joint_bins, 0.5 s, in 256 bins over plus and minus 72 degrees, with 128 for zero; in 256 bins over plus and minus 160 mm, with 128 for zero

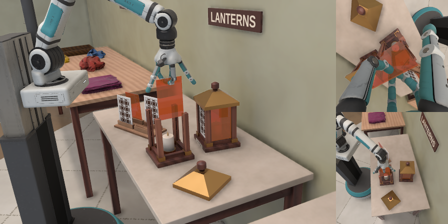R joints 15 24 95 5 64 -131, 588 -119 354, -3 9 -100, -40 91 9, 1, tips 0 -8 133, 100 -32 140, 6 7 134, -5 7 133, -95 -31 143. Torso joints 756. Base. Camera 663 -1412 730, -6 93 -36, 100 4 -7

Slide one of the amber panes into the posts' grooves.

128 133 132 128 119 127 0 128 128 129 128 128 128 128 128 128 128 128 127 128 128 128 128 128 128 128
